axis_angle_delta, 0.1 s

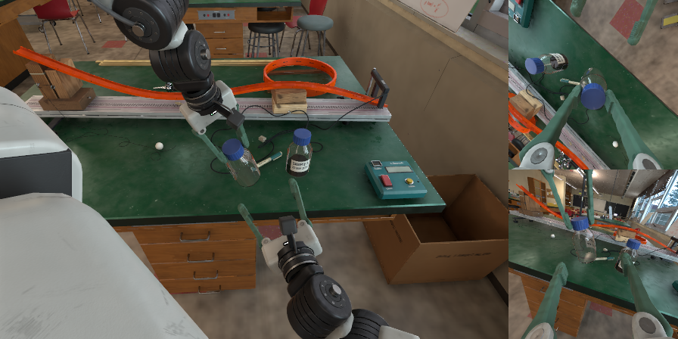R 474 292 119, 54 83 -12, 81 -47 35, 110. L 495 424 180, 34 -4 -94, -90 26 -34, 45. Camera 162 55 586, 54 48 -69, 67 -74 0

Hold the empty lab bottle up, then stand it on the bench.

right position: 0.0 0.1 0.0; gripper: 10.0
left position: 0.9 -1.7 0.0; rotation: 0.07 -0.51 -0.86 3.5; gripper: 3.6
